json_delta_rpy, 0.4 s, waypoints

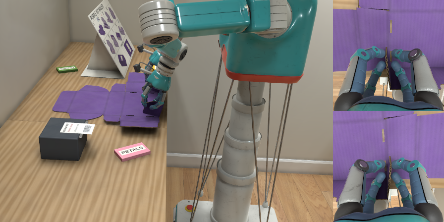R 384 -74 855, 35 0 -94, -65 -72 -24, 20, tips 0 -17 123, 16 0 122, 0 16 122, -17 0 123. L 371 143 856, 35 2 -93, 71 -66 26, 20, tips 0 16 123, 17 0 122, 0 -16 122, -16 0 123. Base. Camera 282 1343 1433, 2 -89 -45, -100 -5 6

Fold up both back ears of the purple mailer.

{"right": {"position": {"x": 0.0, "y": 0.7, "z": 31.8}, "rotation": {"roll": 2.9, "pitch": -0.6, "yaw": -5.8}, "grip": 0.25, "thumb": {"thumb_x": 0.0, "thumb_y": -5.6, "thumb_z": 0.7}, "index": {"index_x": 7.0, "index_y": 0.0, "index_z": 1.0}, "middle": {"middle_x": 0.0, "middle_y": 6.5, "middle_z": 1.3}, "ring": {"ring_x": -5.1, "ring_y": 0.0, "ring_z": -0.1}}, "left": {"position": {"x": 0.1, "y": 4.2, "z": 31.6}, "rotation": {"roll": -2.3, "pitch": -0.2, "yaw": 5.8}, "grip": 0.25, "thumb": {"thumb_x": 0.0, "thumb_y": 6.0, "thumb_z": 1.0}, "index": {"index_x": 6.0, "index_y": 0.0, "index_z": 1.0}, "middle": {"middle_x": 0.0, "middle_y": -5.9, "middle_z": 0.8}, "ring": {"ring_x": -7.0, "ring_y": 0.0, "ring_z": 1.0}}}
